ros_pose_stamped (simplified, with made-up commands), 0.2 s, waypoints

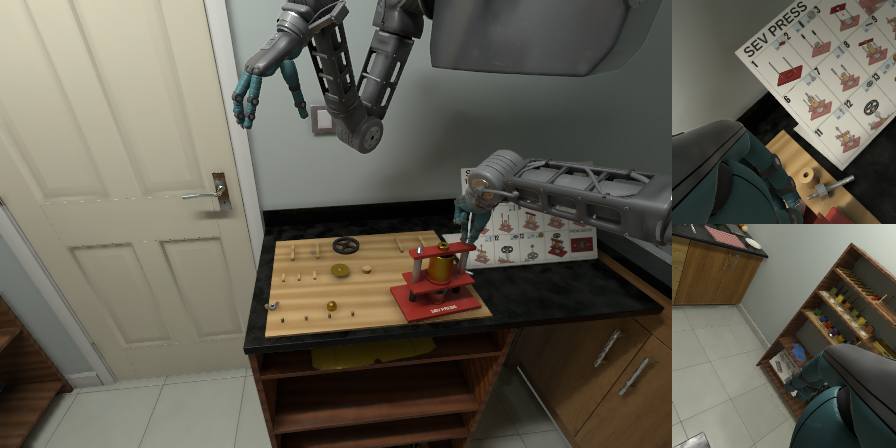R 412 -205 1341, 0 0 -100, 100 0 0, 96, tips 15 -12 123, 21 106 124, 4 106 125, -13 107 122. L 62 32 1055, 0 0 -100, 68 73 0, 1, tips 18 -39 122, 24 -53 125, 7 -57 125, -10 -42 56. Base. Camera 669 349 1465, -49 -70 -51, -81 58 -2
right_pose: {position: {x: 0.4119, y: -0.2045, z: 1.3415}, orientation: {x: 0.707, y: 0.707, z: 0.000, w: 0.000}}
right_gripper: {position: 0.0960}
right_thumb: {thumb_x: 0.0149, thumb_y: -0.0120, thumb_z: 0.1231}
right_index: {index_x: 0.0211, index_y: 0.1056, index_z: 0.1242}
right_middle: {middle_x: 0.0039, middle_y: 0.1063, middle_z: 0.1253}
right_ring: {ring_x: -0.0125, ring_y: 0.1067, ring_z: 0.1216}
left_pose: {position: {x: 0.0620, y: 0.0315, z: 1.0554}, orientation: {x: -0.366, y: -0.930, z: -0.002, w: 0.000}}
left_gripper: {position: 0.0008}
left_thumb: {thumb_x: 0.0185, thumb_y: -0.0394, thumb_z: 0.1225}
left_index: {index_x: 0.0238, index_y: -0.0533, index_z: 0.1247}
left_middle: {middle_x: 0.0074, middle_y: -0.0573, middle_z: 0.1247}
left_ring: {ring_x: -0.0099, ring_y: -0.0421, ring_z: 0.0564}
base: {forward: 0.0000, left: 0.0000, turn_left: 0.000}

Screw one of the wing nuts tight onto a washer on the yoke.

right_pose: {position: {x: 0.4115, y: -0.2056, z: 1.3419}, orientation: {x: 0.707, y: 0.707, z: -0.001, w: 0.000}}
left_pose: {position: {x: 0.0623, y: 0.0295, z: 1.0474}, orientation: {x: -0.605, y: -0.796, z: 0.000, w: 0.003}}
left_gripper: {position: 0.0000}
left_thumb: {thumb_x: 0.0197, thumb_y: -0.0675, thumb_z: 0.1082}
left_index: {index_x: 0.0204, index_y: -0.0388, index_z: 0.1182}
left_middle: {middle_x: 0.0053, middle_y: -0.0422, middle_z: 0.1165}
left_ring: {ring_x: -0.0099, ring_y: -0.0421, ring_z: 0.0563}
